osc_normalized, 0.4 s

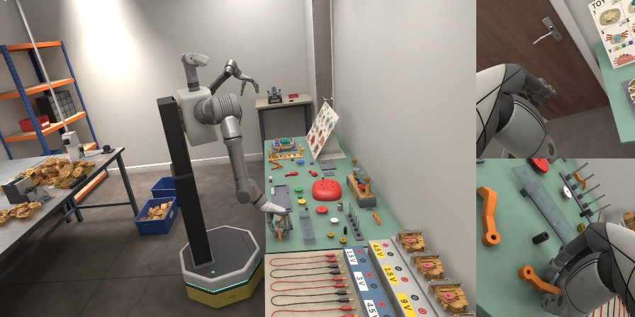R 199 -729 22, -8 -29 -95, 96 -27 0, 15, tips 16 33 134, 26 65 135, 7 63 135, -11 44 71. L 499 451 378, 0 0 -100, -100 0 0, 104, tips 9 10 133, 25 -112 135, 7 -113 135, -11 -113 131. Base. Camera -144 -1706 807, 20 90 -38, 95 -27 -15

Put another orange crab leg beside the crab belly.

[0.000, -0.001, -0.008, 0.000, 0.000, 0.000, 1.00, 0.002, 0.018, 0.000, -0.003, -0.044, 0.001, 0.000, -0.035, 0.001, 0.000, 0.000, 0.000, 0.000, 0.000, 0.000, 0.000, 0.000, 0.000, -1.00, 0.000, 0.000, 0.000, 0.000, 0.000, 0.000, 0.000, 0.000, 0.000, 0.000, 0.000, 0.000, 0.000, 0.000, 0.000]
